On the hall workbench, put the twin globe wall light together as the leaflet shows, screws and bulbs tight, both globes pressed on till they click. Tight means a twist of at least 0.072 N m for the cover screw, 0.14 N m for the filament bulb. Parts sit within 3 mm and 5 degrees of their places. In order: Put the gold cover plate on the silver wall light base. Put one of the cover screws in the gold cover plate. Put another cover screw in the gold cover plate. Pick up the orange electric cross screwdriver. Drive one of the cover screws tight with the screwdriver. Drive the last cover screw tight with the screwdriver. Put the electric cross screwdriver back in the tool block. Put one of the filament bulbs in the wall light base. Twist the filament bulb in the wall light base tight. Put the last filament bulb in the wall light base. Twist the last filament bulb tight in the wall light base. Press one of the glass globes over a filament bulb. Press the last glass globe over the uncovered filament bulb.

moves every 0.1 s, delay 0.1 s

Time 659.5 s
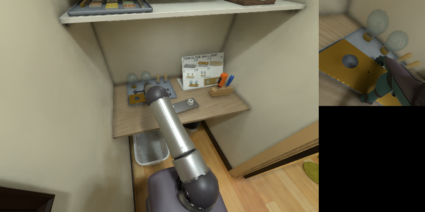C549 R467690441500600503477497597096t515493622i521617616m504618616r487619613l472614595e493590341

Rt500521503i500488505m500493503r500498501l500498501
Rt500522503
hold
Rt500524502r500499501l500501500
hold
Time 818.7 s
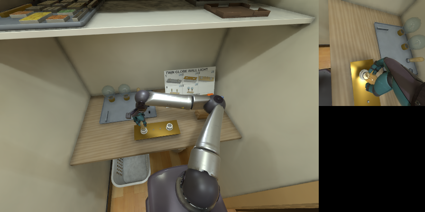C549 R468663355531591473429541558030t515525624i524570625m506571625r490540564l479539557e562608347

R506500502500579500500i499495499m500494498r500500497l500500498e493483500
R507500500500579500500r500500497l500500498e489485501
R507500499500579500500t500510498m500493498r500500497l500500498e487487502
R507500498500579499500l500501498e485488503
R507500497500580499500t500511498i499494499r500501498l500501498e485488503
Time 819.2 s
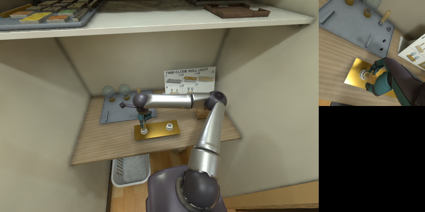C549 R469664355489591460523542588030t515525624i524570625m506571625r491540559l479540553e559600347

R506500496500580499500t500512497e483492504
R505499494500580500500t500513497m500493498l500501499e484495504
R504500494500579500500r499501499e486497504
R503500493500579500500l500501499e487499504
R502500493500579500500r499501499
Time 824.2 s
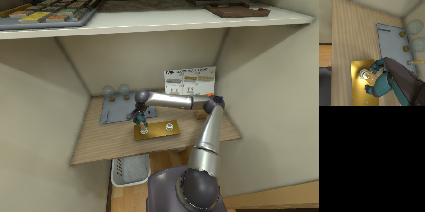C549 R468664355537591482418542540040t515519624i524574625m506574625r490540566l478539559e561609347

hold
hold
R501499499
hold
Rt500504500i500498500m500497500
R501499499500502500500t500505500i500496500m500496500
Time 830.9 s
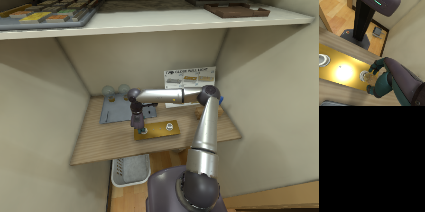C549 R469664354504592539497540408043t510518624i525575625m505576625r490542557l478541551e550594348

Rt504495500i499505500r500499506l500500505
Rt501501500r500499505l501499504
R501499499r500499505l501499504
Rr500500502l501499503
Rr500500502
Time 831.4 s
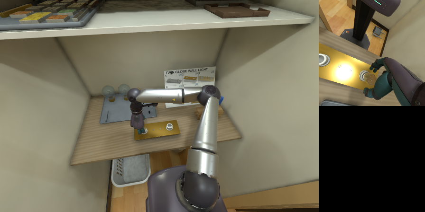C549 R469664354503592540497540408057t515511624i524582625m506582626r490540565l479539558e550594348

R501497499
R501488499
R501476499
R501465499
R501459499500499500500
R501465500500495500500
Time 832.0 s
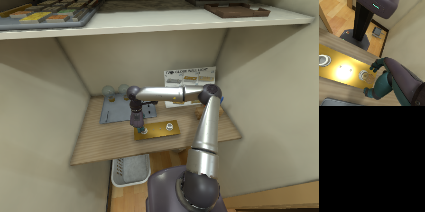C549 R469658354503592540497540408056t515511624i524582625m506582626r490540566l479539559e551591347

R501475501499490500500
R502486501497480500500e495504503
R502491502496471499500e492510506
R502493504494463499500e488509506
R501493507493458498500e483494502
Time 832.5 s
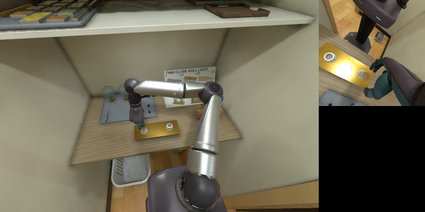C549 R469649355496593538513538408056t515511624i524582625m506582626r490540566l479539559e550589346

R500494511492456496500e476479497
R499493515491455494500e468467493
R497493520490455492500e460464490
R496494525490455491500e453465489
R494495530491455489500e447470488
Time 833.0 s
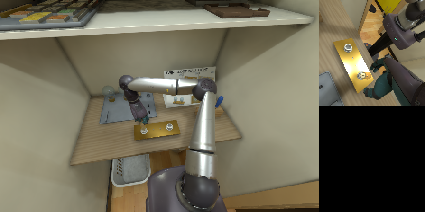C549 R468647359484596521563526427056t515511624i524582625m506582626r490540566l479539560e541582345

R493495535492454487500e443474487
R492496538494454485500e440478485
R491497542495455484500e439483484
R490498545497455484500e441486482
R489499549499455484500e447490481
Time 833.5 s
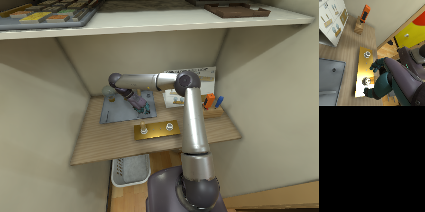C549 R466646371494600502597506476056t515511624i524582625m506582626r490540566l479539559e520572340

R489500553502454485500e458496486
R489501556504453486500e471501492
R489503560505452489500
R488505563504452492500
R488507566503451495500
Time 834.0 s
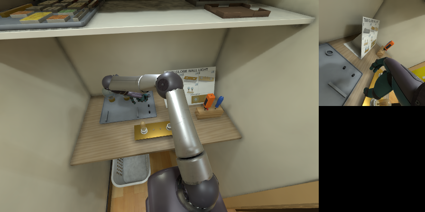C549 R462646392512599505593487536056t515511624i524582625m506582626r490540566l479539559e504570336

R487508569502451498500
R488510572499451501500
R488512573496452503500
R488514573492452505500
R488516571490453505500
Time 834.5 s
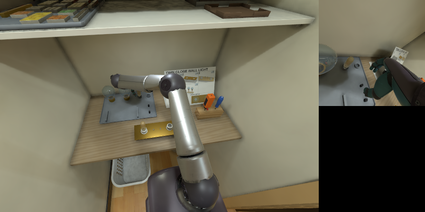C549 R456650422508599511547487587056t515511624i524582625m506582626r490540566l479539559e511577341

R491518564490456505500
R493520555491460504500
R497520539494468503500
R499518525497476502500
R501513513499485501500
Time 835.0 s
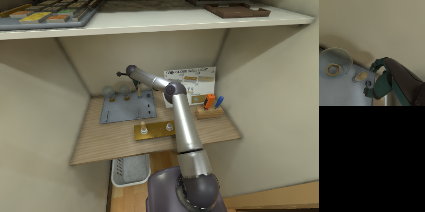C549 R452656442502600499499501600056t515511624i524582625m506582626r490540566l479539560e513593348

hold
hold
hold
R501500499
hold
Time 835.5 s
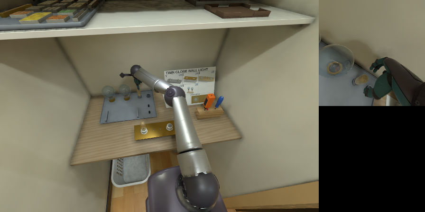C549 R452660446502600499486502599056t515511624i524582625m506582626r490540566l479539560e514598350

hold
R499507499501500501500t500505501i500495501m500495500
R498516500501500502500
R497528500501499502500t500505500i500495500m500495500
R498534500t500504500i500494500m500495500
R499532499501499501500t500504500i500494500m500495500
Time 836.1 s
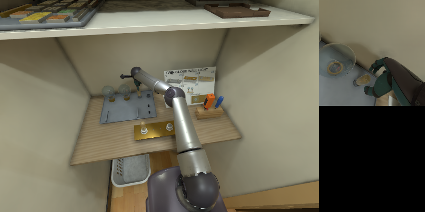C549 R451664446500600499486501599047t515516625i524578626m506578626r490540566l479539560e514600350

R500526499t500504500i500495500m500495500
R501516499t500504500i500494500m500495500
R501508499t500505500i500494500m500495500
Rt500505500i500494500m500495500
Rt500505500i500494500m500495500
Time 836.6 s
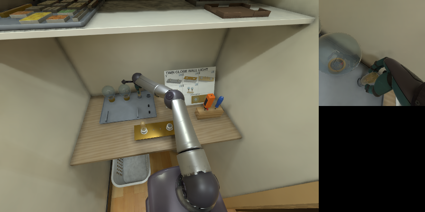C549 R451674446500600500485500599033t515521625i524569626m506570626r490540566l479539560e514605351

Rt500506500i500494500m500495500
Rt500501500i500499500m500497500
Rt501508498i499496498m500497498r500500499
Rt501515496i499493497m500495497r500500497l500500497
Rt502520494i499490497m500493496l501500497
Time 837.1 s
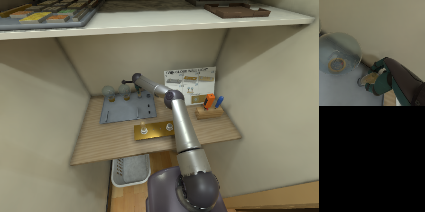C549 R451674446500600500485500599026t515524625i524565626m506565625r490540566l479539559e513605351

Rm500492497r500500497
Rt502518495r500500497l501501497
Rm500491497
Rr500500497l500500498
Ri498490497r500500497l500500498
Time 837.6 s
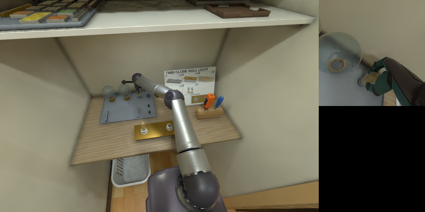C549 R451674446500600500485500599024t515526624i524564626m506566625r490540561l479540555e513605351

hold
R502498499r500501497l500501498
hold
hold
R501489499r500501499l500501499
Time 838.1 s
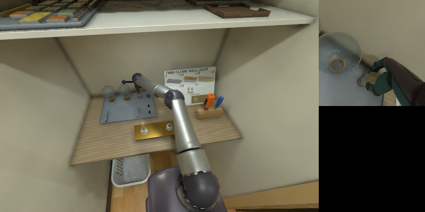C549 R451674446500600500485500599024t515526624i524564626m507566625r490541557l479541552e514605351

R502480498
R504472497
R508471494500499500500t503518495r499501499
R516473487500498500500
R526475479500497500500
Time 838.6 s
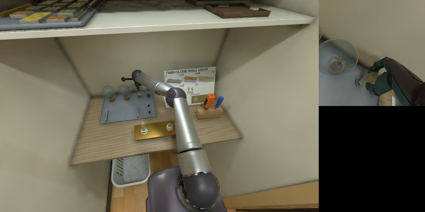C549 R452666445499600500484500599024t515526624i524564626m507566625r490542556l478542551e515601351

R538476467500496500500
R548477457500496500500
R554480448499495500500
R557482442499495500500
R557485438499495500500
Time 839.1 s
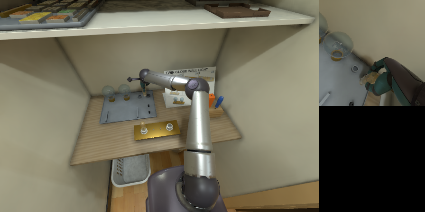C549 R467657432500600501479499598024t516526624i524564626m507565625r490542556l478542551e535584347

R556486436499495500500
R554489434499495500500e550455452
R553490432499495500500
R550492431499495500500
R548493429499495500500
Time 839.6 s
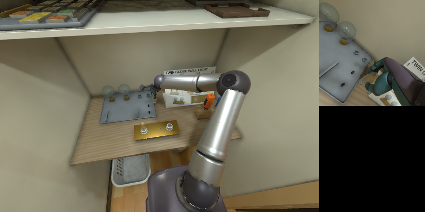C549 R488652407500600501473499596024t516526624i524564626m507565625r490542556l478542551e557565330

R546495428499495500500
R544496427499495500500
R541499427499495500500
R537502429499495500500
R531506437499495500500
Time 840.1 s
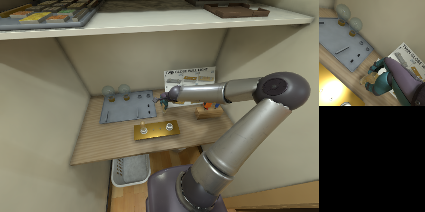C549 R505651380500600501467499594024t516526624i524564626m507565625r490542556l478542551e568551305

R524509448499496500500
R516512462499496500500
R510513474
R505511485
hold
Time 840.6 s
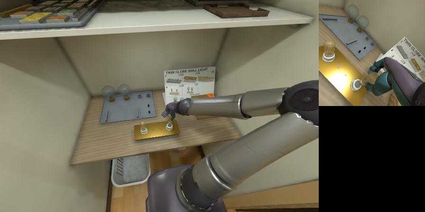C549 R513654363500600500462500593024t516526624i524564626m507565625r490542556l478542551e570544289

hold
hold
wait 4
R500500500
hold
hold
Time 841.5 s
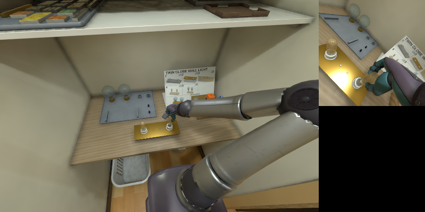C549 R513656362500600500462500592024t516526624i524564626m507565625r490542556l478542551e570544289

R500500499
hold
hold
hold
R499505499500500501500
R498511498
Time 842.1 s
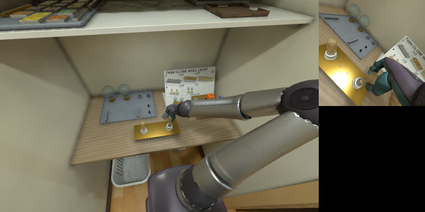C549 R513656362500600500462500592024t516526624i524564626m507565625r490542556l478542551e569544289

R498515498500499501500e506509515
R498515498e510512515
R499511498e509510511
Re507506506
R500502499
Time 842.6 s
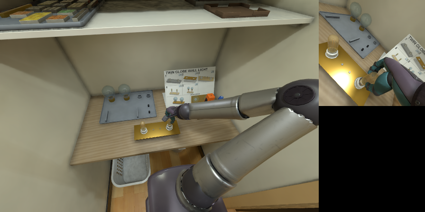C549 R512661362499600500461500592024t516526624i524564626m507565625r490542556l478542551e572547294

hold
hold
hold
R500501499
R500503499
R500505499
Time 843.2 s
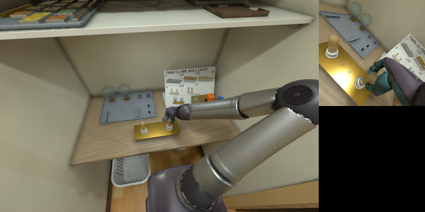C549 R512661362499600500461500592024t516526624i524564626m507565625r490542556l478542551e573548295

R500505499t501518495m499492497
R500505499
R500505499
R500499499
hold
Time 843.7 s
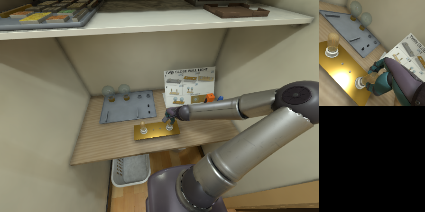C549 R512663362499600500461500592024t514526624i524564625m506566625r490542556l478542551e575550297

hold
hold
hold
hold
R500500498500508500500
R500500498500518500500
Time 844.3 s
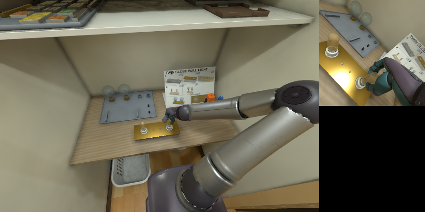C549 R512663362499600500461500592024t514526624i524564625m506566625r490542556l478542551e574550296

R500500498500538500500e503512521
R500500499501555500500t504517495
R500500499501569500500
R500500499501575500500e455507556
R500500498501578499500
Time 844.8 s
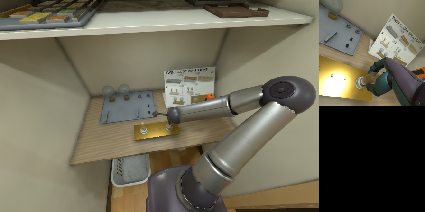C549 R512663362498600500519500598024t514526624i524564625m506566625r490542556l478542551e572553305

R500500498500579499500
R500500497500579498500e454520550
R500500497499579498500
R500500497499579499500
R499500497499575499500
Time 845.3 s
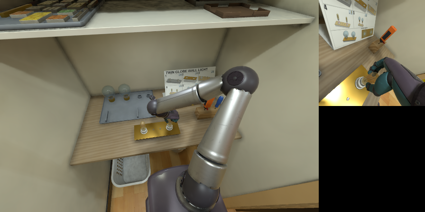C549 R513663362499600502595500532024t514526624i524564625m506566625r490542556l478542551e555558324

R499500497499555499500
R499500497499532499500
hold
hold
hold
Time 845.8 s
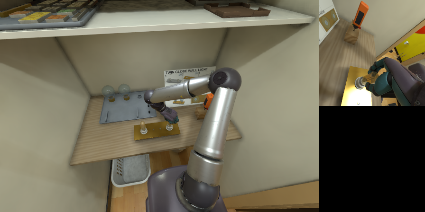C549 R513663362501600501597499475024t516526624i524565626m506566625r490542556l478542551e549563331

hold
R499499498500498501500t502513497i498492498m500494498
R500498498499496502500t500504499i499497499m500498499
R500498498499491503500t500499500i500501500m500501500e507499497
R500498498499484504500t499497500i500503500m500503500
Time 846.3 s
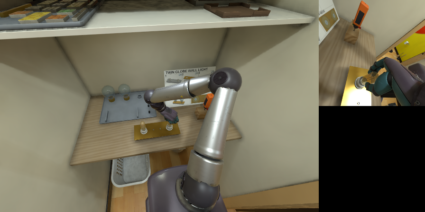C549 R513663362501600501597500476026t516525624i524566626m506566625r490542556l478542551e549563331

R501498498500467506500t499495500i500504500m500505500
R501498500500450509500t499493500i500509499m500507500r500500503l500499501
R502499501498437511500t499496500i499508499r500499504l501498505e539485467
R502499501496430512500i500504500r500498507l500499504
R501499501494428511500r500499504l500499503
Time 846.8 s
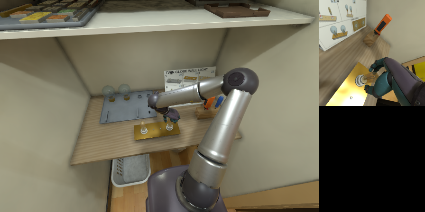C549 R513663362491599496595510529041t515519624i524576625m506574625r490542559l478540554e557559325

R500498501493427510500t500501500r500501503l500500502e558507464
R499498502491427508500i500499500r500500502
R499498502490427507500l501500502
R498498502489427504500r500500502e550538487
R497498502488427502500r500500502l500500502
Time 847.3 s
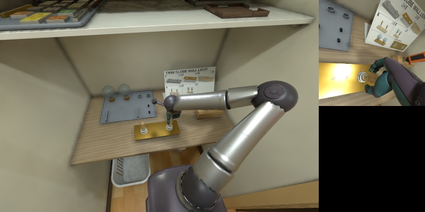C549 R512663362493596473528527592040t515519624i524575626m506574625r490541564l478540557e578562313

R496498502488427500500l500500502
R496499501489431498500r500499501
R497499500492448498500
hold
hold
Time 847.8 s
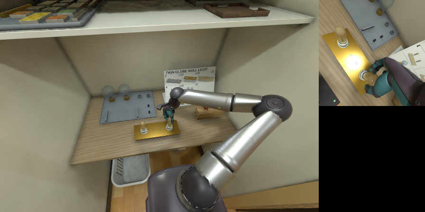C549 R512662362522591465450541576040t515519624i524575626m506574625r490540566l478540559e589579315

hold
hold
R500500499
Rt500504500i500494500m500495500
R500500499500502500500
R500500499500504500500t500504500i500494500m500495500
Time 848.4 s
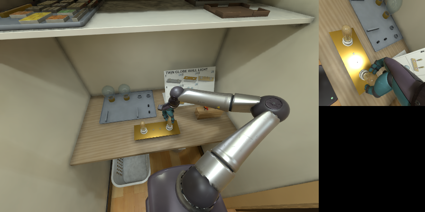C549 R512662362525591466445542573038t515520624i524573626m506573625r490540566l478540559e590580316

R500500499500505500500t499500500i500494500m501500500
R501499499500508500500t500499500i500494500
R501499499500516500500t500503499i499498499m500498499
R502500500500527500500t501509499i499497499m499495499r500500498l501500498
R504500500500544500500t501513498i498494498m499493498r500500497
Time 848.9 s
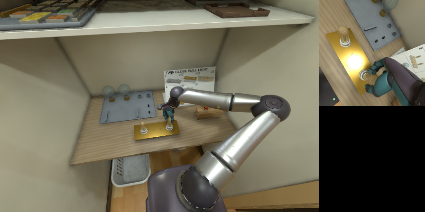C549 R512662362522591464452542577032t515522624i524567626m507571625r490540566l478540559e589579316

R505500500500558500500t501509499i499494499m500494499l501500497
R506500499500568500500r500500497
R506500498500572500500t501509498i499494498m500493498r500500497l501500498
R506500497500574500500t501511498i499493498m500492498l501500498
R506500495500575499500t501512497r500500497l500500498
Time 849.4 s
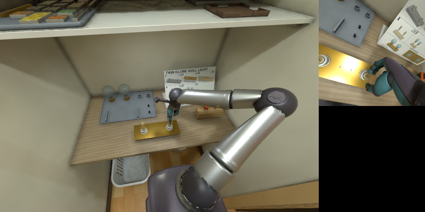C549 R512662362492591459515542590030t515524624i524567626m506571625r490540562l479540556e583568313

R505500494499575499500m500491497l500500498e472476502
R504500493499575500500r500501497l500500498
R503500492499575500500
R502500492499575500500r500501498l500501498
R500500491499575500500
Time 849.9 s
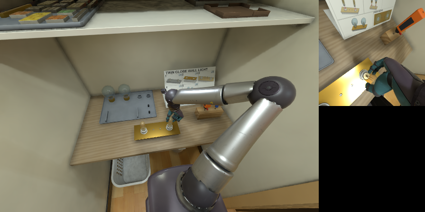C549 R513662362461591485583542536029t515525624i524567625m507571625r490541558l479540553e572558312

R499500491499575500500
R498500492499575500500t499511498r500501499l500501499
R496500492499571500500
R496500494500552501500
R497499495500531501500t499512497m499492498r499501499
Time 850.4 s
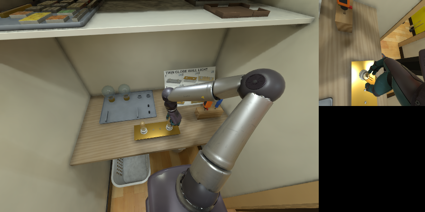C549 R513663362466591524576542449030t516524624i524567625m507570625r490542557l478541551e563554314

R498499497500513501500
R498499497
hold
hold
R500499499500500500500
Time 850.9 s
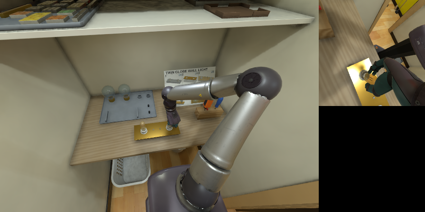C549 R513663361474591532559541431029t515524624i524567625m506570625r489542556l478542551e561553315

hold
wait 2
R500499499500500500500
hold
Rt498512497r500501500
hold
